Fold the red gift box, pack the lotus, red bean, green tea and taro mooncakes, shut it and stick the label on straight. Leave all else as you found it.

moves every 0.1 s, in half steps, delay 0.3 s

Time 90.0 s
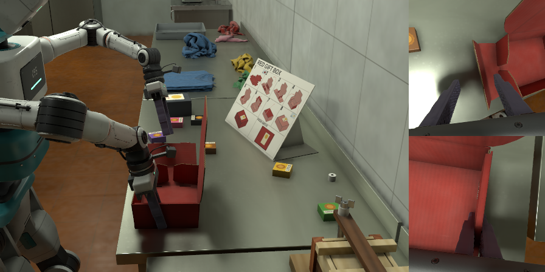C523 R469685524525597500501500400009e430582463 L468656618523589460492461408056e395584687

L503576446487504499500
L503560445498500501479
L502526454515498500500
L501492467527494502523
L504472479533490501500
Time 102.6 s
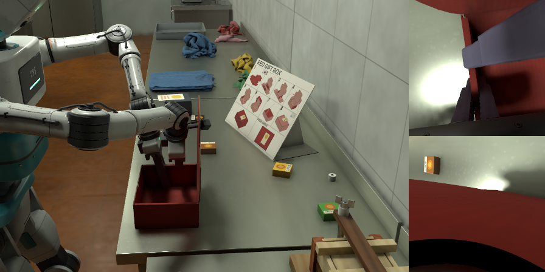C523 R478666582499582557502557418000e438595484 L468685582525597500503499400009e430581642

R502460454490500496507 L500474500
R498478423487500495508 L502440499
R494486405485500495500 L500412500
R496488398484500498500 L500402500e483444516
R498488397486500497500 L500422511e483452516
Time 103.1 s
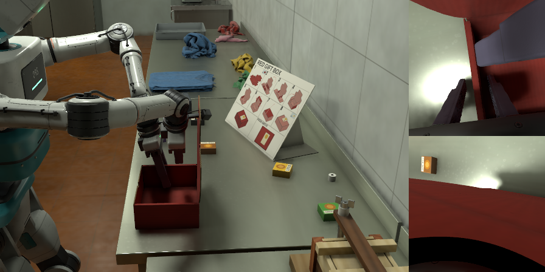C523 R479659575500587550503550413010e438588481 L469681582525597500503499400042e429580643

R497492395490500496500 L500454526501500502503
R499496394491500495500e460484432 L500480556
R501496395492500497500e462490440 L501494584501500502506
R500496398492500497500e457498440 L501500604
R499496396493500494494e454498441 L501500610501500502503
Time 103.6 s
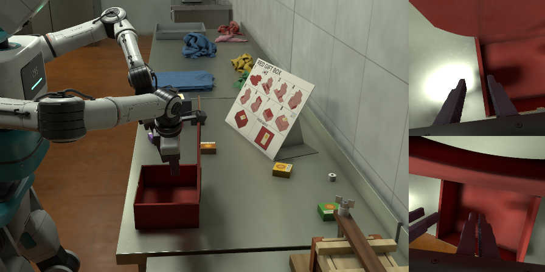C523 R478656546504592539504539408006e430581464 L469661586525597500503500400042e425568648

R501496393493500494500e454498448 L499500611
R502490397492500497500e455496454 L499500611502500504503
R502474402492500497500 L501500610
R501458410493500494500 L501500610501500502503
R501452430494500496500 L501500610501500502500
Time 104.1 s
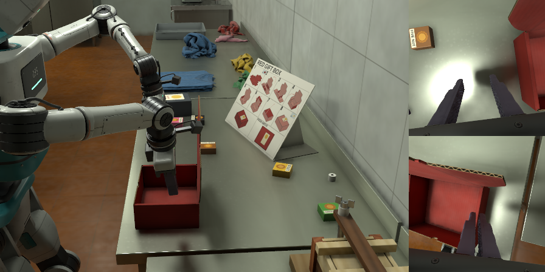C523 R478654517509594533506533406006e417580447 L469661615524597500503499400054e412569669

R502456449495500498500 L501498610501500502503
R502474473 L502500612
R501492491 L499500611501500502503
L499498611
L501498610503500501503
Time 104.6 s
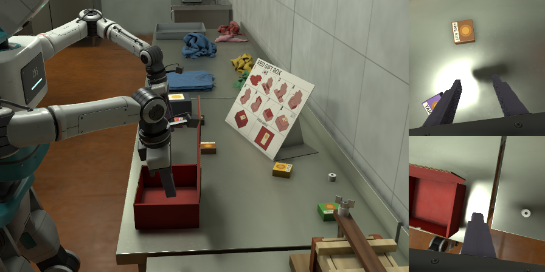C523 R478643497513595529507528404000e407578438 L469660645522598500502499400060e396574685

L501500610503500503500
L501500610502502504503
L501500610
L501498610e491504504
L501498610503500501500e502500499
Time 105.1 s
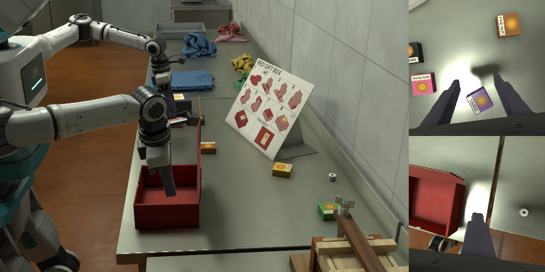C523 R478643497512595529507528404000e406578437 L469660676519598500502500400069e384579692

R500500500 L501500606503500501505e509502496
L500514587
L500526563501500502500
L501544534
L501554513503500501500
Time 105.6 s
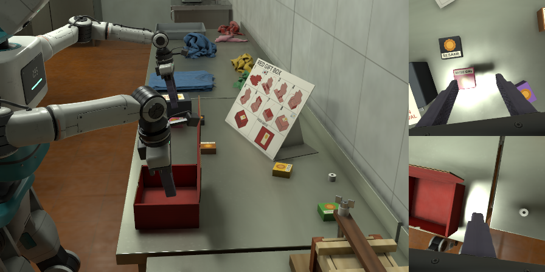C523 R478643497512595528507528404000e406578438 L469660706518598500501499400074e383581693

L501536502
L500512500
hold
hold
hold
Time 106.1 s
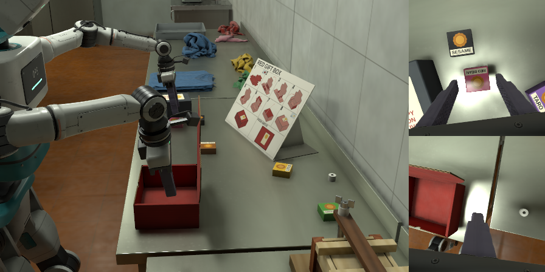C523 R478643497512595528507528404000e406578438 L469670712517599500501500400074e387585691

hold
L499498498
R500498500 L497498499
hold
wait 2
L501532502500502500500
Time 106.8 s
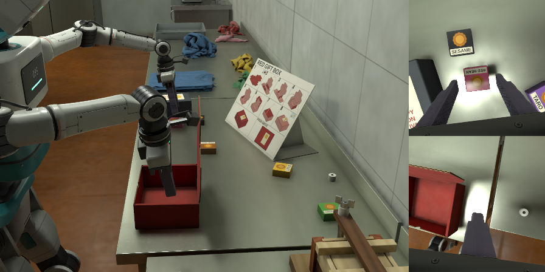C523 R478643497512595528507528404000e406578438 L468670712517599500501500400074e387585692

L502564504
L501572502499502498500
L500562500e517518495
L500536500e513508495
hold
L500500500
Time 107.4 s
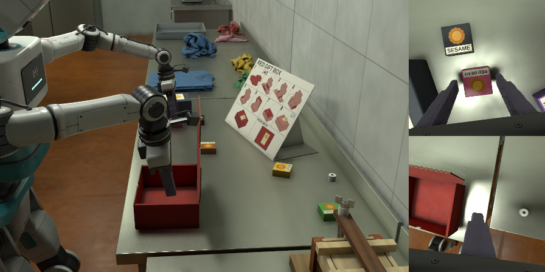C523 R478643497512595528507528404000e406578438 L469680713517599500500500400074e389589691

L500500500500500500481
L500500500
hold
hold
hold
L500500500500500500497
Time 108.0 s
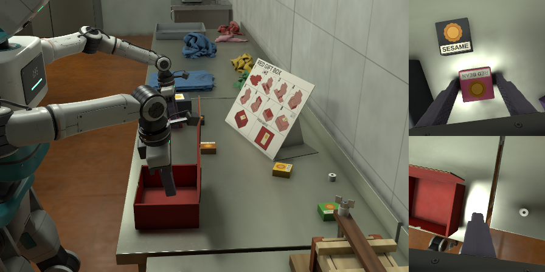C523 R478643497512595528507528404000e406578438 L469685712518598500499500400074e391591690

L500494500
L500470500
L500440500
L500414500
L499400498
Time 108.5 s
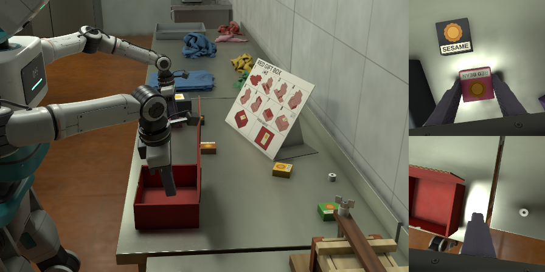C523 R478643497512595528507528404000e406578438 L468684713517598500499500400057e391590690

L500408489
L499426472
L498456444501498502500e486478504
L497482416e488482503
L499498400e490492502
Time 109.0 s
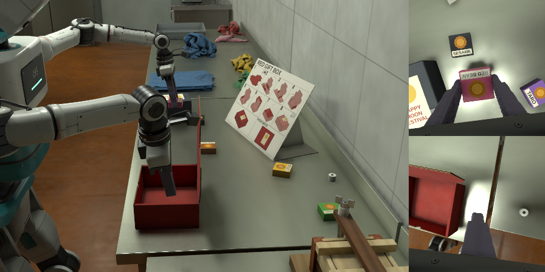C523 R478643497512595528507528404000e406578438 L469661711518598500499500400057e385583692

L497502395e500496500
L498502392e507494497
L498500392e512486493
L498500392
L498500392
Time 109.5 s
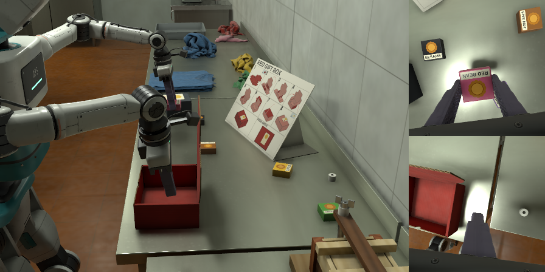C523 R478643497512595528507528404000e406577438 L468657686517598501500501400057e382580693

L496502393
L496502393497498499500
L498502392e545480472
L498500392
L498500392
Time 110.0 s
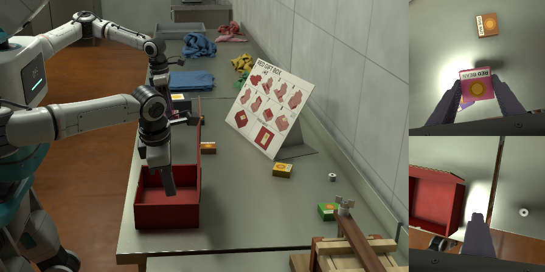C523 R478643497512595528507528404000e406578438 L467657657517598501501501400057e388577690

L496502393
L496500393e558482447
L498500392e558480441
L498500392e556486437
L496502393e555492431
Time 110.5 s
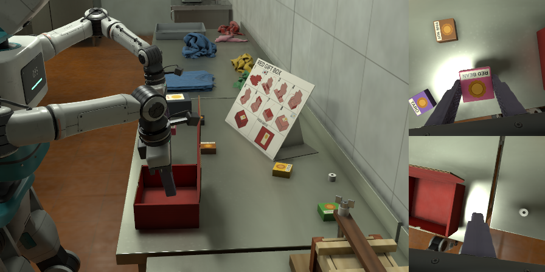C523 R478643497512595528507528404000e406577438 L466658627518598501501500400057e403572680

L497500395498498501500e551492426
L497500395
L498500392
L498502392
L498502392e534500410
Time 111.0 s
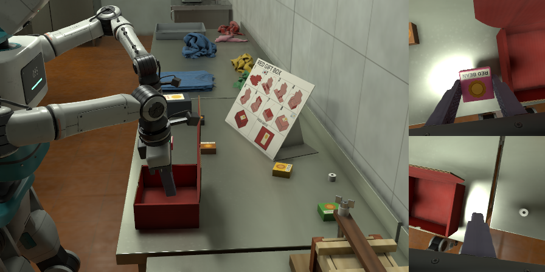C523 R478643497512595528507528404000e406577438 L466658597517598501502500400057e418568661

L496500393e528500406
L499498394499500498500e521504406
L497500395e517512406
L498502397e510514407
L498502403e504514412
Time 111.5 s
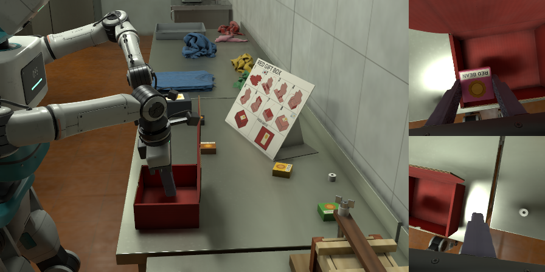C523 R478643497512595528507528404000e406577438 L465658567517599501502500400057e429569637

L498500423
L497500442
L500498470
L501498491
hold
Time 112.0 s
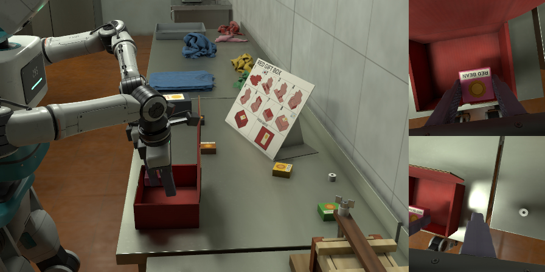C523 R478643497512595528507528404000e406577438 L464659542517599501503501400057e431572612

hold
hold
hold
L497536499500498500500
L497574497
L497596497e505550485
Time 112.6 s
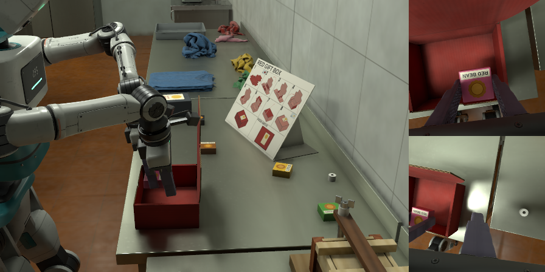C523 R478643497512595528507528404000e406577438 L464658540518598500502500400057e431573609

L499598498e502550484
L500578500e501542487
L497550499500500500515
L500522500
hold
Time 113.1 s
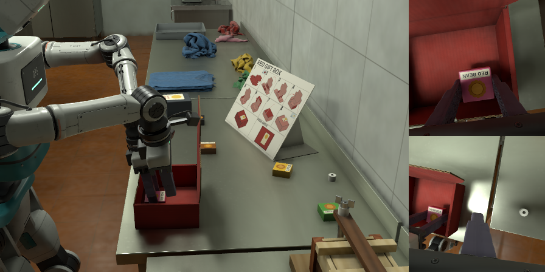C523 R478643497512595528507528404000e406578438 L464678539517598501503500400057e432583606

hold
hold
hold
L500496500
L500470500
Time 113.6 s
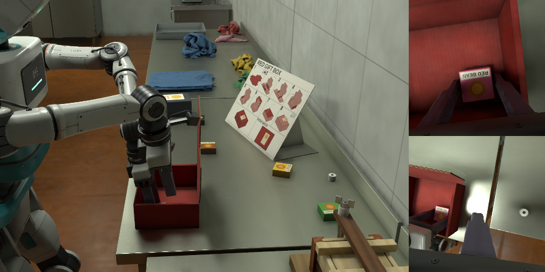C523 R478643497512595528507528404000e406578438 L463684539517598501503500400072e431587604

L500440500
L500416500
L499406503e495442515
L499418507e494444516
L500440520e497462523
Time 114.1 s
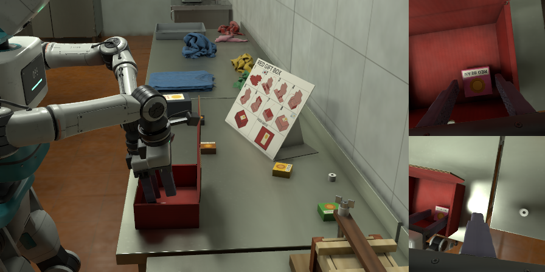C523 R478643497512595529507528404000e406578438 L464677539518598501503500400072e432584606

L494466548500496500500e500474552
L492482579500494500500e500474576
L491488597501494502500e495476591
L490490604501494502500e490478593
L491490606501492502500e482480597
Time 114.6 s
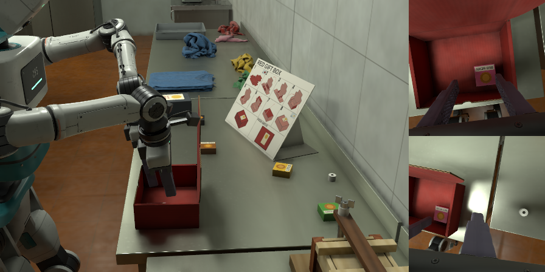C523 R478643497512595529507528404000e406577438 L463658547518598501505500400072e431571614

L491488606500492500500e476484593
L489488607503492501500e471488590
L489488607503492501500e464490589
L490490604501492502500e459494587
L490490604501492502500e452496586
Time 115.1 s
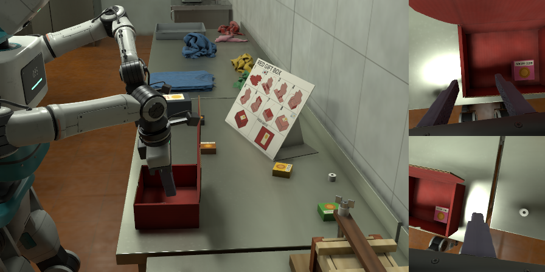C523 R478643497512595529507528404000e406578438 L460655576518598501512499401072e427565640

L491488606503494501500e447498581
L491488606502494499503e440502580
L491488606500492500500e436508575
L489488607501492502500e432512570
L490488604503492501500e432514561
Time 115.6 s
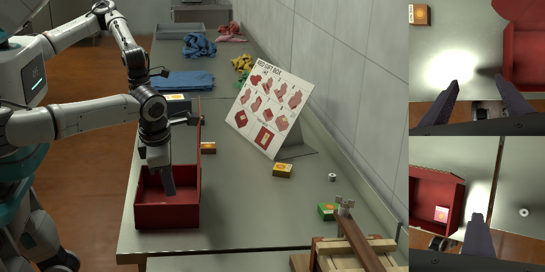C523 R478643497512595529507528404000e406578438 L457651605518598503518500402072e414564665

L490490604503492501500e432520555
L491492606503492501500e429524552
L491496606500492500500e430528545
L492506605500492500500e432534540
L494518604502492499500e441534529
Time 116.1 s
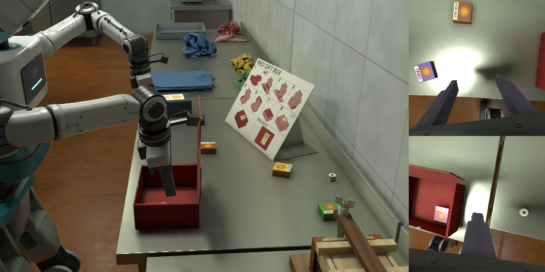C523 R478643497512595529507528404000e406578438 L454648634517598504525500403075e395568684

L495532602503492501500e451542523
L497540595503492501500
L497552580502494499500
L498556562502494499500
L500560535500494500500
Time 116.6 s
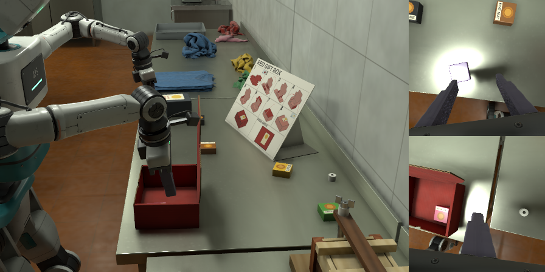C523 R478643497512595529507528404000e406578438 L452653663516599505533500405075e377578694

L500560511500494500500
L501538502
hold
hold
hold
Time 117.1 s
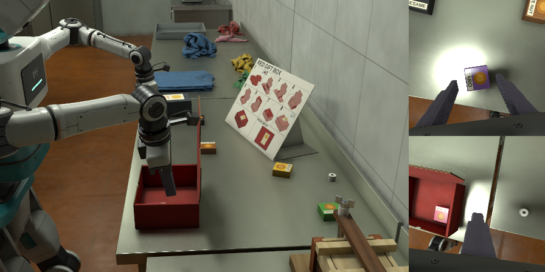C523 R478643497512595528507528404000e406578438 L452669674516599506537500407075e373584696

L500534500
L500566500500502500500
L500574500
L500564500
Re499500498 L500538500e508516499
hold
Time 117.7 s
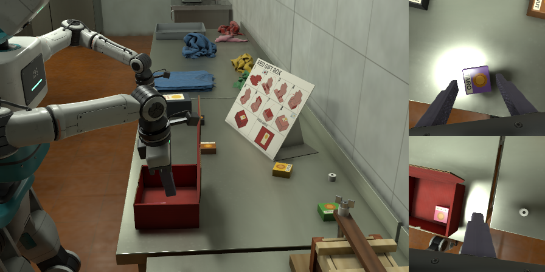C523 R478643497512595528507528404000e406578438 L452674674516599506537500407075e375585696

hold
L500498500500500500480
hold
hold
hold
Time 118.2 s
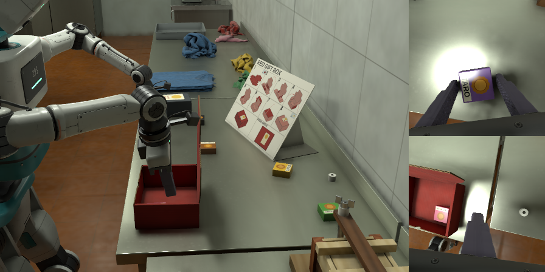C523 R478643497512595528507528404000e406578437 L452685674516599506537500407075e377588695

hold
hold
L500496500
L500468500500500500497
L500436500
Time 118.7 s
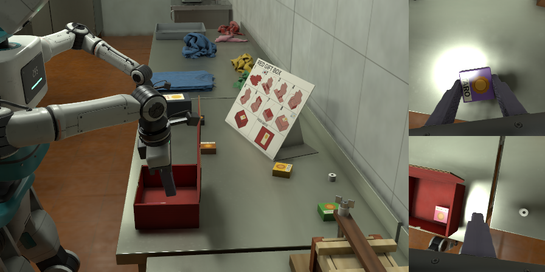C523 R478643497512595528507528404000e406578437 L452685674516599506537500407057e377588695

L500410500500504500500
L501400497500506500500
L502410484500508500500
L503430466500508500500
L506460437500508500500e527476491
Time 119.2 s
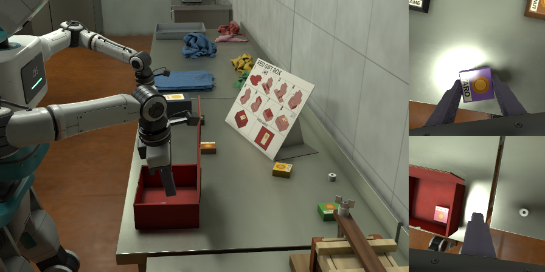C523 R478643497512595528507528404000e406578437 L452670674516598506535500406057e373586696

Re499492503 L509486409501508502500e551478487
L510498396501508502500e564478477
L511504391500508500500
L511500391499508498500
L511500387498510501500
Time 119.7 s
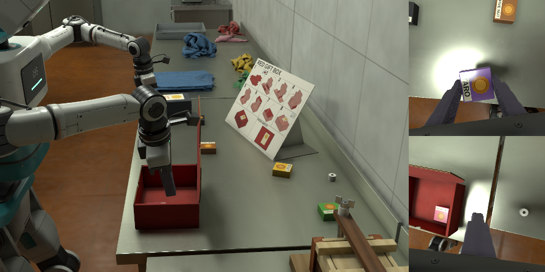C523 R478643497512595528507528404000e406577438 L454657658517598505528500404057e377582695

L512502389498510501500
L512504389498508501500e577482446
L510502389499508498500e574480438
L510500389499508498500e570486434
L510502389498508501500e567492426
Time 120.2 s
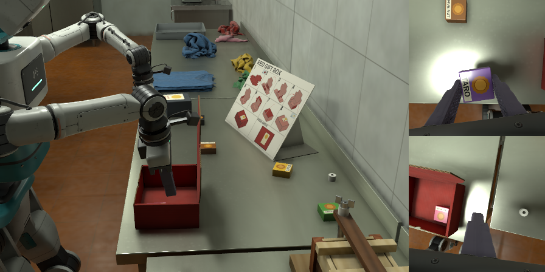C523 R478643497512595528507528404000e406577438 L457657627517598504520501402057e398577684

L512502391498510501500
L512502391499510498500
L510500389499508498500
L510500389498508501500e544502410
L511502393498510501500e536502411
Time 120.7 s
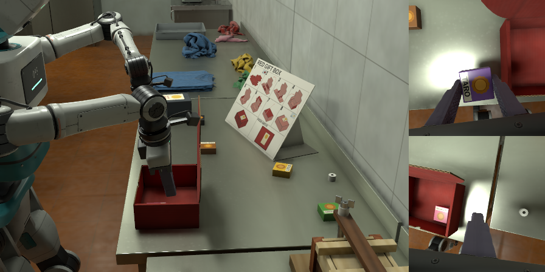C523 R478643497512595528507528404000e406577438 L460658597517598503512501401057e418573664

L510502407499508498500e527502419
L506502426499506498500
L504500459
hold
hold
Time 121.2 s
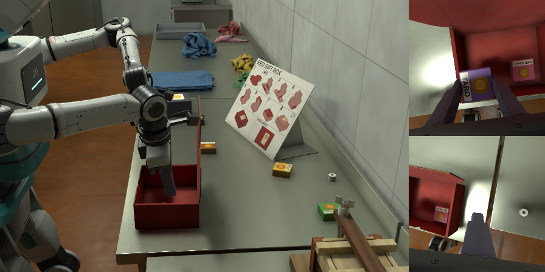C523 R478643497512595528507528404000e406577438 L462659568517598502504501400057e429574639

hold
hold
hold
R501500467 L500534500
R504500433 L501572502
R505500420 L500598500500502500500
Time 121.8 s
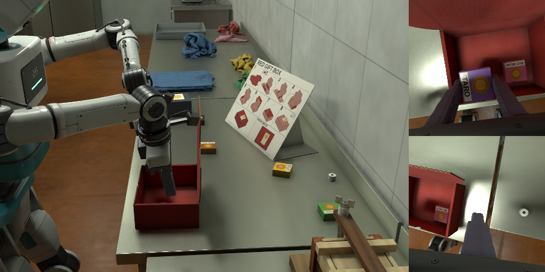C523 R478643497512595528507528404000e406577438 L463659565518598501503500400057e431575635

R504500427 L500600500e507550486
R501500456 L500578500
R500500485 L500548500500500500515
L500522500
hold
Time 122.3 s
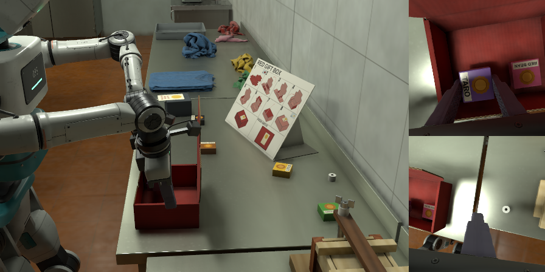C523 R479643483512595529507528404000e401579434 L463675565517598501502500400057e432585633

L500500500
hold
hold
L498494501
L500470500
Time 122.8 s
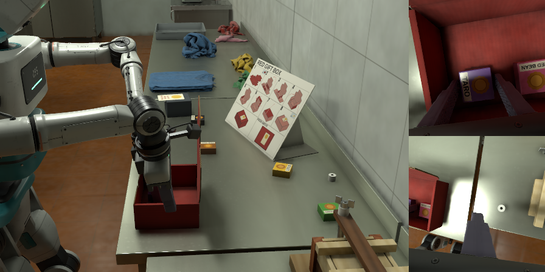C523 R479643479512595529507528404000e401579433 L463684565517598501502501400072e433589631

L500442500
L500418500e495452513
L498406501e492444512
L494416500e491450510
L482434499
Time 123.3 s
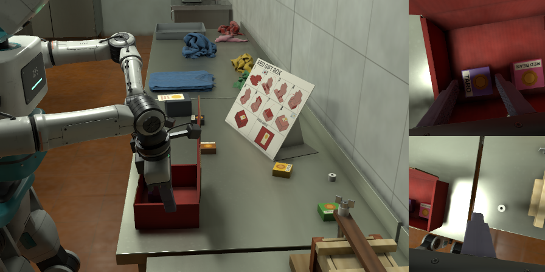C523 R479643479512595528507528404000e401579433 L463675565517598501502500400072e432585633

L455450497
L427462496
L409466495
L404466495e490464502
L402464494
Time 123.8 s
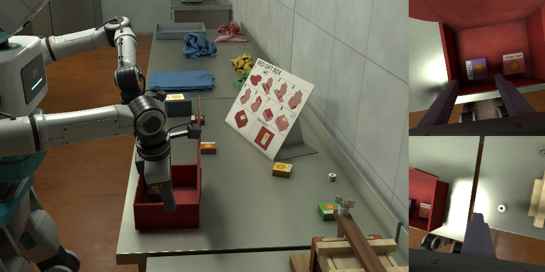C523 R479643479512595529507528404000e401579434 L455656565518598501502500400072e430573636

L404464495
L418470496
L436478497
L462488497
hold
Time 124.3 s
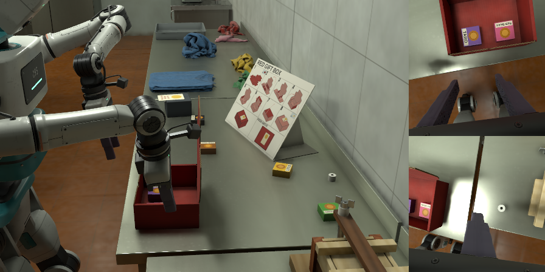C523 R479643479512595529507528404000e401579434 L429646564518598501502500400072e427564636

hold
hold
B501500500
B508500501
B521500504
